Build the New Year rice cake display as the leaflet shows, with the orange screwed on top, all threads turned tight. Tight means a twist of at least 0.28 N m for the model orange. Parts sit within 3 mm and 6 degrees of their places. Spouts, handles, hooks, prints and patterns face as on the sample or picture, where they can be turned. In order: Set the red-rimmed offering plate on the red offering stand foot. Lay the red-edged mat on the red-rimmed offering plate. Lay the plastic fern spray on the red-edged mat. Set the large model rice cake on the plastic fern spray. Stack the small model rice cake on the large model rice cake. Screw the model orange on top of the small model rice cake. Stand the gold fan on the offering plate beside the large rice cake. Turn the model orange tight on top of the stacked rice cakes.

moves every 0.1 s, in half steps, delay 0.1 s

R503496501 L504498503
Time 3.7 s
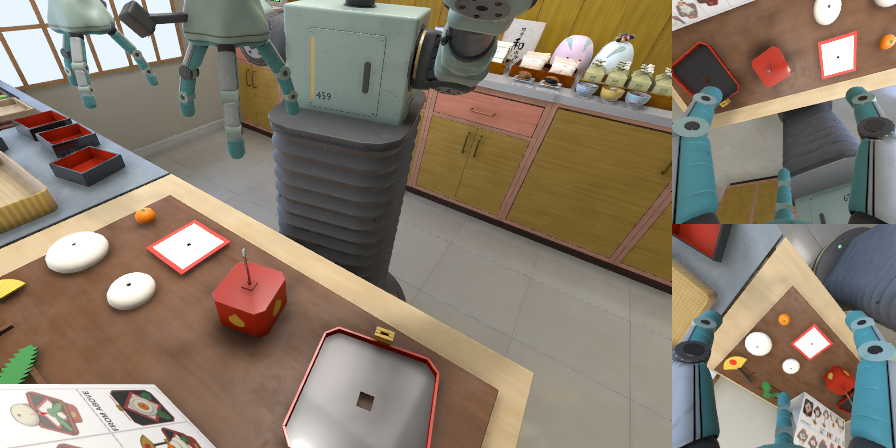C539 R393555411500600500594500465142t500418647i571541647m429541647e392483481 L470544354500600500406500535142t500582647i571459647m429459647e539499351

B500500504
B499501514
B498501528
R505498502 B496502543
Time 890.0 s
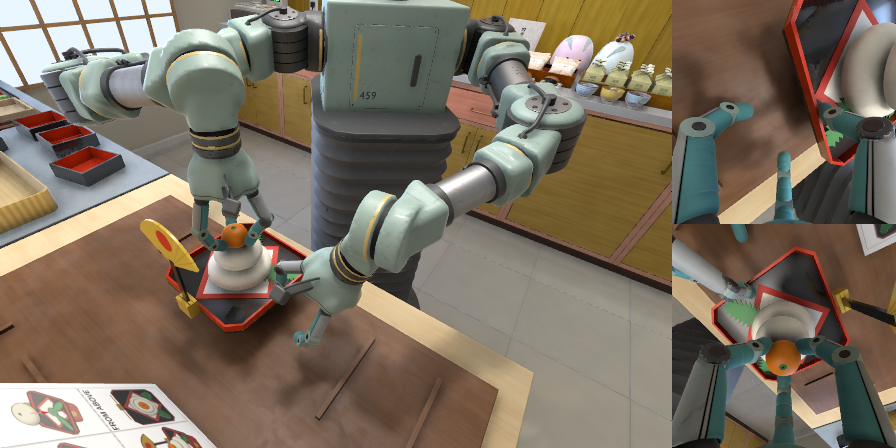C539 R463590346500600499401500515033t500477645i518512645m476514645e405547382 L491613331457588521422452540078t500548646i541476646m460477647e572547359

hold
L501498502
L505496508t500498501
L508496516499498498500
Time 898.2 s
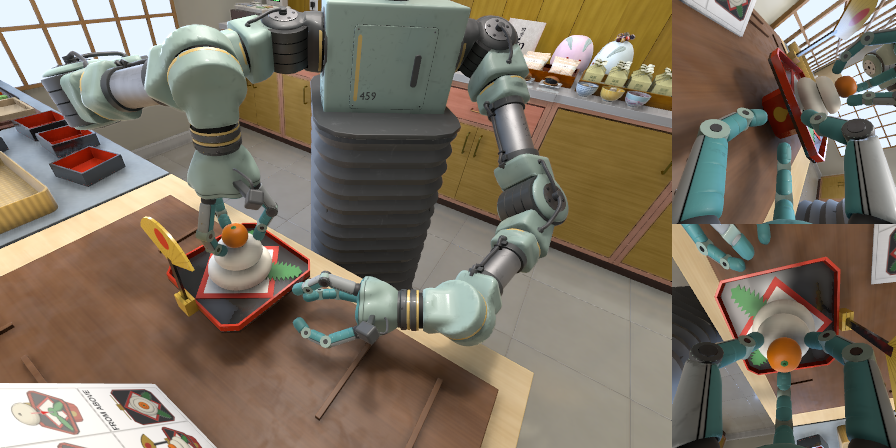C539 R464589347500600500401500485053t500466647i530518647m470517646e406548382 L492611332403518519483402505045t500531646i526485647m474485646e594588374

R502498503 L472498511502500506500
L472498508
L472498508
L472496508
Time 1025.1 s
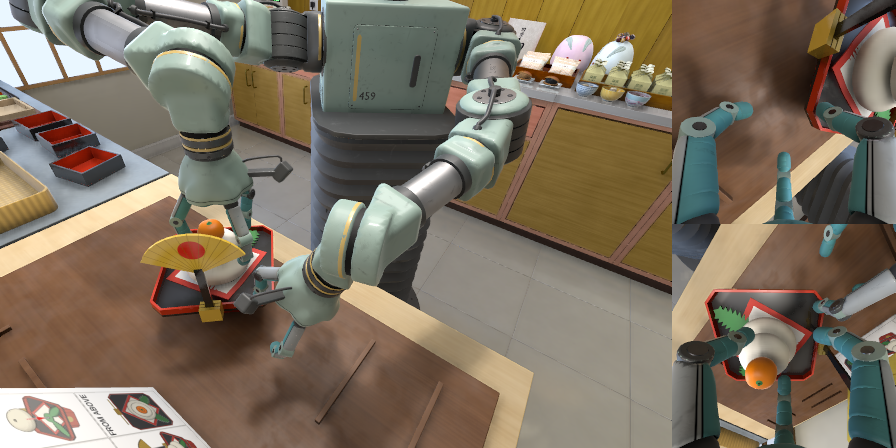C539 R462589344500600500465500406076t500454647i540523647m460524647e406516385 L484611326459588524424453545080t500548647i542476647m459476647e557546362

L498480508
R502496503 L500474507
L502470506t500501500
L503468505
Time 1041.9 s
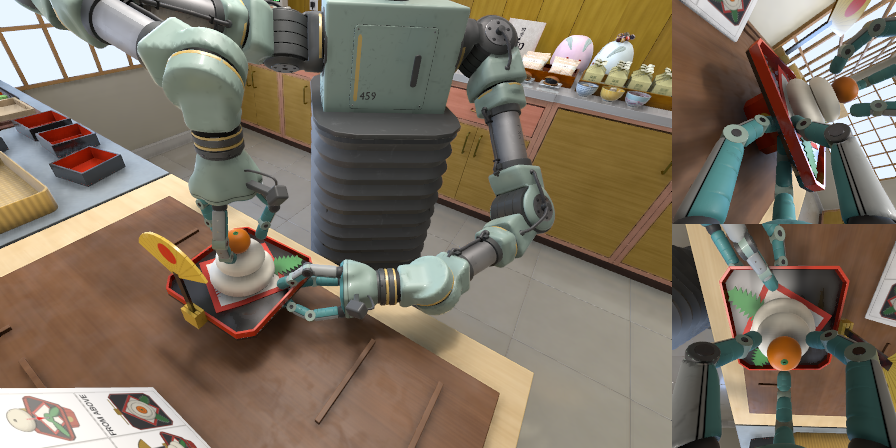C539 R465589344500600500412500453058t500463646i531519646m468519646e409511383 L484611338401512502488401501012t500515647i510494647m488493647e597597382

Li494504499m504503500
Lm504503500
Lt500497499i497503498m502501499
Lt500488494i487509490m513507491
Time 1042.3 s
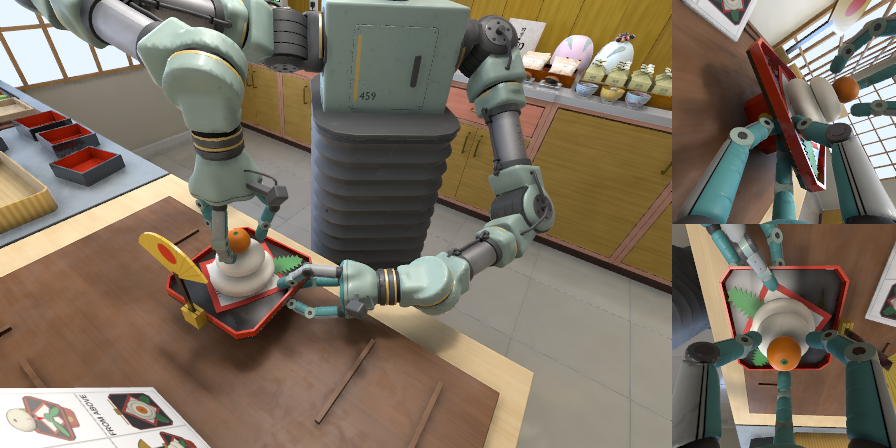C539 R465589344500600500412500453058t500463646i531519646m468519646e409511383 L484611338401512502488401501006t500516647i506495648m491495647e597597382

Lt500478487i475516478m525514479
Lt500470479i466521464m534520466
Lt500471480i467521465m533519468
Lm532519469
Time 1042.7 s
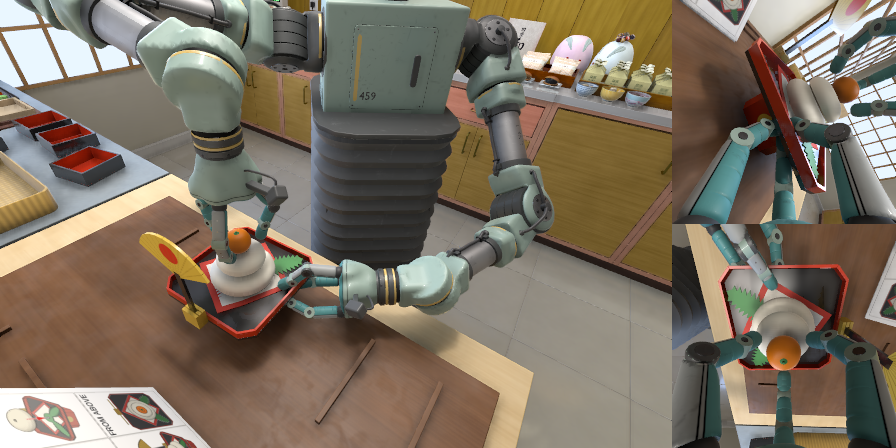C539 R465589344500600500412500453058t500463646i531519646m468519646e409511383 L484611338401512502488401501001t500512645i504496646m494496645e597597382

Lt500473482
hold
L501494502
hold
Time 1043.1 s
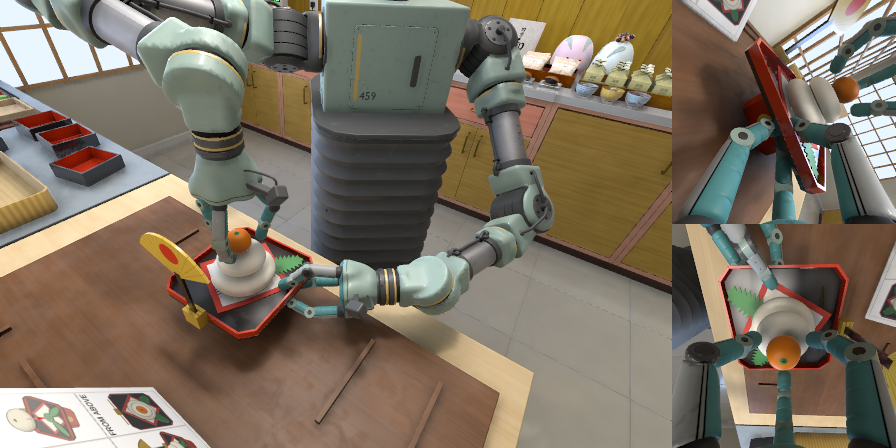C539 R465589344500600500412500453058t500463646i531519646m468519646e409511383 L484611338401512502488401501000t500512645i504496646m494496645e597597382

hold
hold
hold
hold
hold
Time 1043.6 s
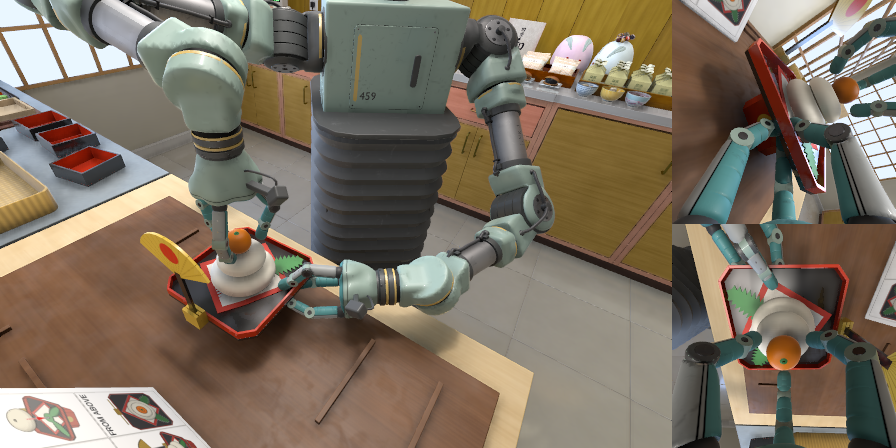C539 R465589344500600500412500453058t500463646i531519646m468519646e409511383 L484611338401512502488401501000t500512645i504496646m494496645e597597381

hold
hold
hold
hold
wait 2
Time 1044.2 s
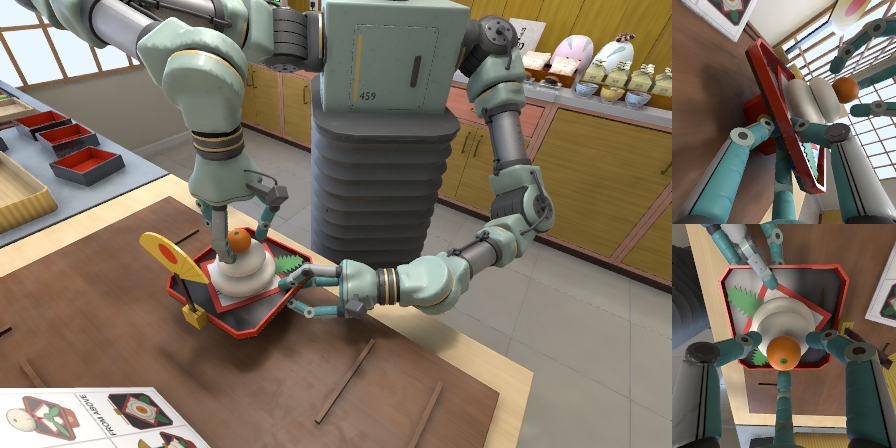C539 R465589344500600500412500453058t500463646i531519646m468519646e409511383 L484611338401512502488401501000t500512645i504496646m494496645e597597381

R504500502500510500500t500504500i496498500m504498500
R506502501500518500500
R506506501500528500500t500504500i496497500m504498500
R504506502500530500500t500503499i496497499m504497499
R502506503500524500500t500512496i485491494m515491494
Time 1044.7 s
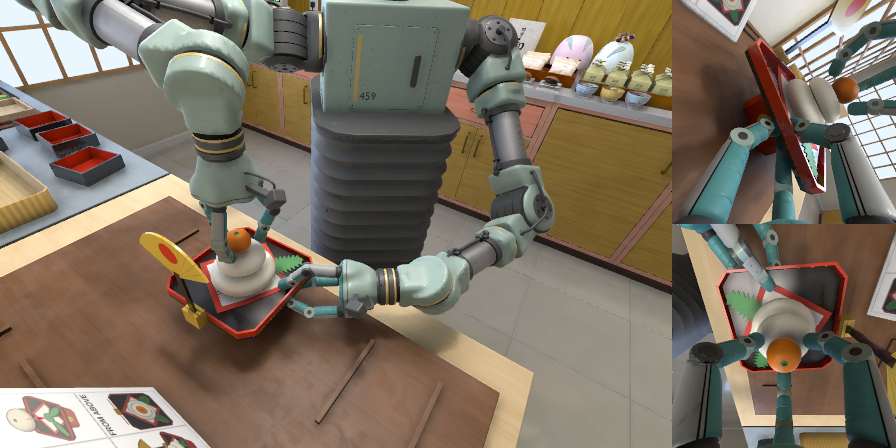C539 R465589344500600500409500459050t500467646i528517646m471517646e410510382 L484611338401512502488401501000t500512645i504496646m494496645e597597381

R501504502t500503500i496498499m504498499
R501502502t500509498i489493496m511493496
Rt500495503i505504503m495503503
R502500503t500494502i506504503m495503503 Li467521466
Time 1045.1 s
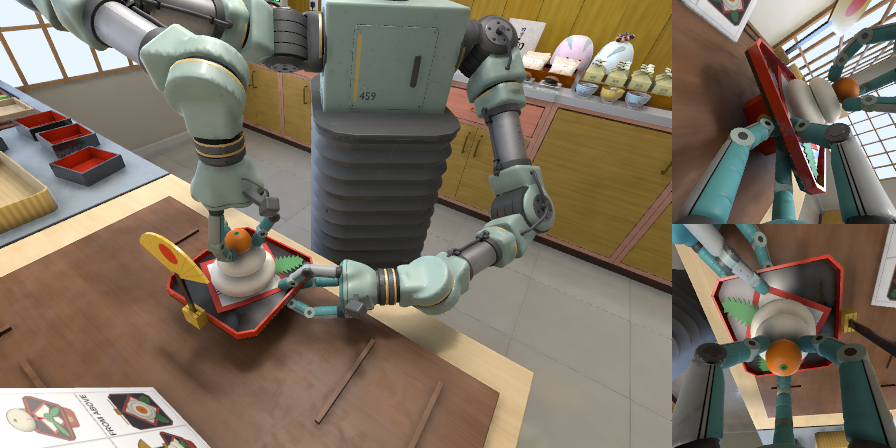C539 R465591344500600500405500469037t500473645i522512644m477513645e410510382 L484611338401512502488401501000t500512645i504496646m494496645e597597381

Ri507505503m494504503
Rt500498501i503502501m498502501
Rt500501500i500500499m500500499
Ri499499499
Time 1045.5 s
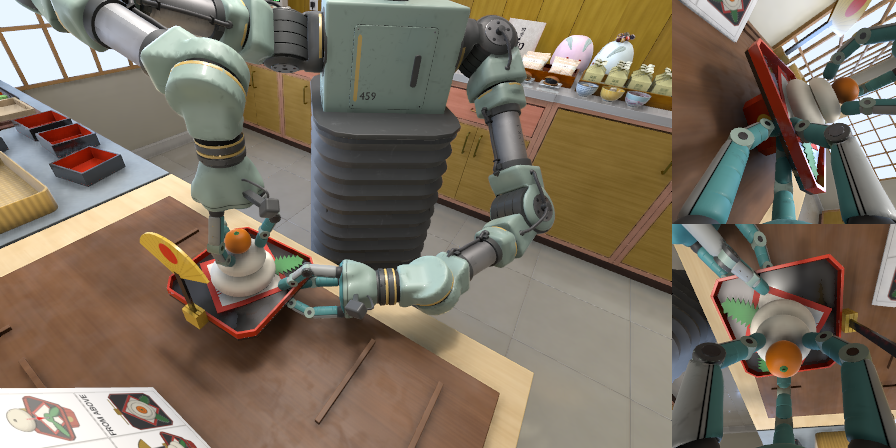C539 R465591344500600500405500469049t500468647i528516647m472516647e410510382 L484611338401512502488401501000t500512645i504496646m494496645e597597381

Rm501499499
hold
R501498502
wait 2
R502498503t500506500i496498500m504498500
hold
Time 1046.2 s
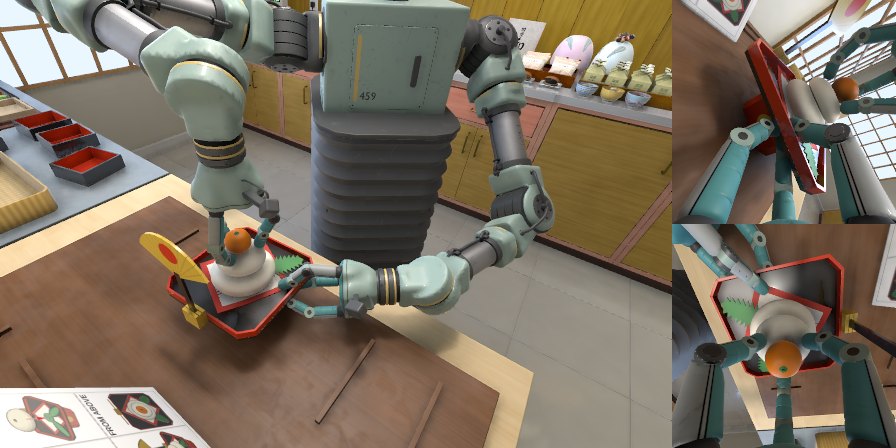C539 R465591344500600500405500469046t500469647i527515646m473515646e410510382 L484611338401512502488401501000t500512645i504496646m494496645e597597381

Rt500506500i496498500m504498500
Rt500502499i499500500m500499500
Rt500505498i495497498m505497498
Rt500506497i493496497m507496497
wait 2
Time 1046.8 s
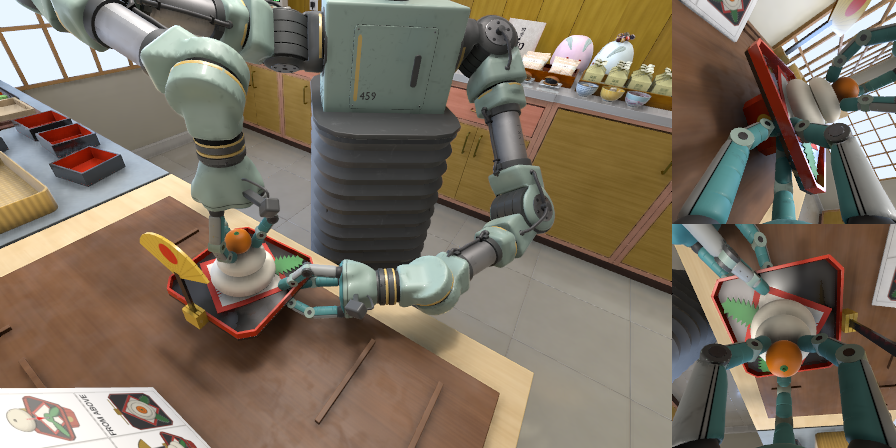C539 R465591344500600500405500469036t500475646i522513646m477514646e410510382 L484611338401512502488401501000t500512645i504496646m494496645e597597381

Rt500506498i494496498m506496498
Rt500507498i493496498m507496498
Ri492495497m508495497
Rt500508498i491494497m509495497
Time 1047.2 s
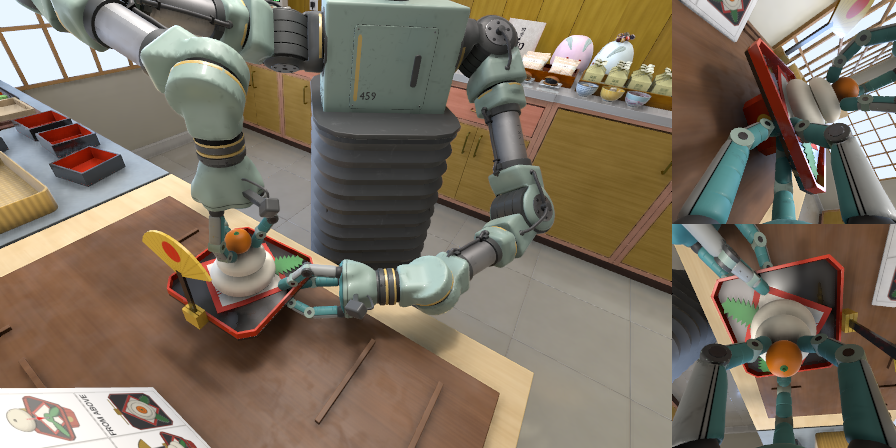C539 R465591344500600500405500469035t500475646i522513646m477513646e410510382 L484611338401512502488401501000t500512645i504496646m494496645e597597381

Rt500509497i490494496m511494496
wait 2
R501504502
R499510503
R499514503
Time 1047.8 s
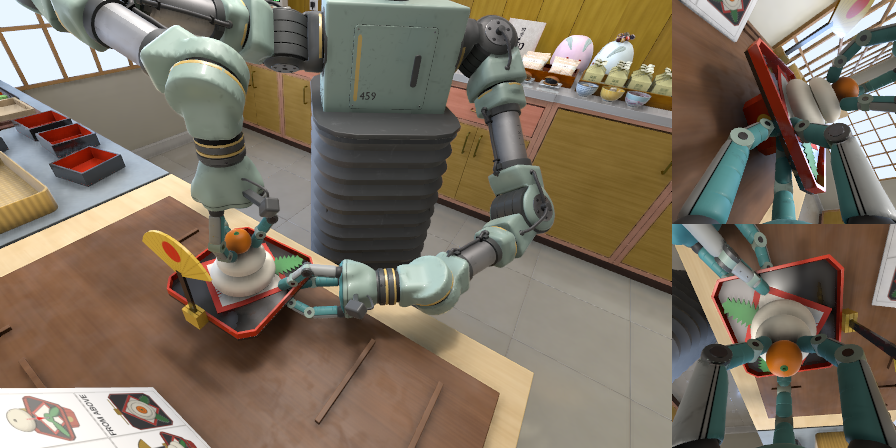C539 R465591344500600500405500469034t500476646i522513646m478513646e410510382 L484611338401512502488401501000t500512645i504496646m494496645e597597381

R499520503
R499524503
R499528503
R499532503
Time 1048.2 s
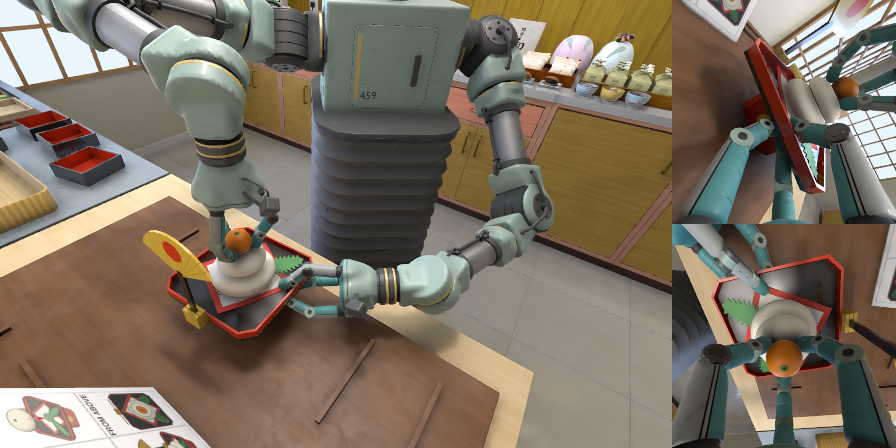C539 R465591344500600500405500469035t500476646i522513645m478513645e410511382 L484611338401512502488401501000t500512645i504496646m494495645e597597381

R498534504
R497534502
R497534502
hold
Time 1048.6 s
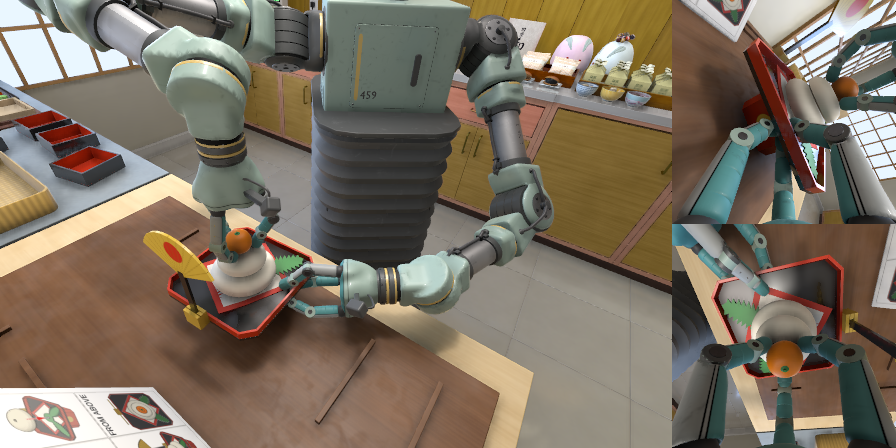C539 R466591344500600499405500469035t500476645i522513645m477514645e410511382 L484611339401512502488401501000t500511645i504496646m494495645e597597381

hold
R497536502t500517493i479487490m521487491
R495538503t500522490i473484485m527484486
R495540503t500523489i473483484m527483485
Ri472483484m528483485
R495540503501502502500t500524489i472483483m528483484
Rt500524488i471482482m529482483
Rt500525488i470482482m530482483
Rt500526487i469481481m531481482
Ri468481480m531481481
Rt500527486i468480479m532480480
Rt500528485i467480478m533480479
